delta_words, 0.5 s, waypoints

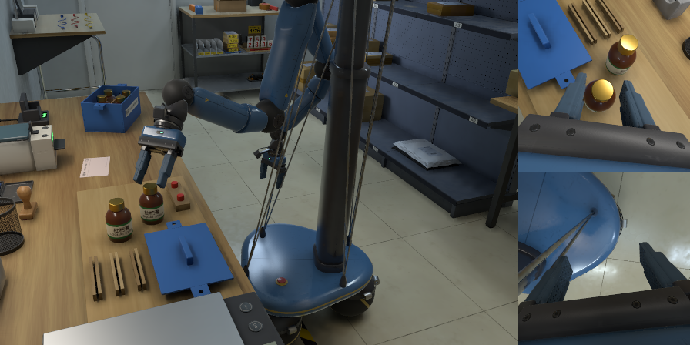R 74 938 1787, -10 99 -3, -65 -4 76, 94. L -236 502 948, -21 68 -70, -96 0 29, 48. Base. Camera 1465, 1 45 89, 100 -2 0

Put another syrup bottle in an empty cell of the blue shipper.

R right 0 cw 1 L left 2 down 7 near 6 tipaway 0 close 30 B501501500
